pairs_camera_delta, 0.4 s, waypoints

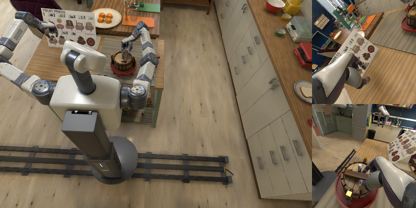R -228 -388 1369, -16 86 49, -99 -11 -13, 9, tips 15 30 124, 16 64 125, 7 45 66, -10 42 59, -21 40 53. L -721 -474 1270, -8 51 86, -51 72 -47, 16, tips 15 -25 124, 15 -69 126, 6 -44 74, -10 -40 66, -21 -39 59. Base. Camera 2023, 8 -51 -86

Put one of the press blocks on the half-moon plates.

R: position x=-2 y=+5 z=+12 rotation rx=+3.9 ry=+0.1 rz=+0.3 grip=-9 thumb thumb_x=+1 thumb_y=+5 thumb_z=-1 index index_x=+1 index_y=-5 index_z=-1 middle middle_x=+0 middle_y=+0 middle_z=+0 ring ring_x=+0 ring_y=+0 ring_z=-1 little little_x=+0 little_y=+1 little_z=+0 | L: position x=+0 y=+0 z=+0 grip=-1 thumb thumb_x=-1 thumb_y=+1 thumb_z=+0 index index_x=+0 index_y=+0 index_z=+0 middle middle_x=+0 middle_y=+0 middle_z=+0 ring ring_x=+0 ring_y=+0 ring_z=+0 little little_x=+0 little_y=+0 little_z=+0 | base forward=+0 left=+0 turn_left=+0.0
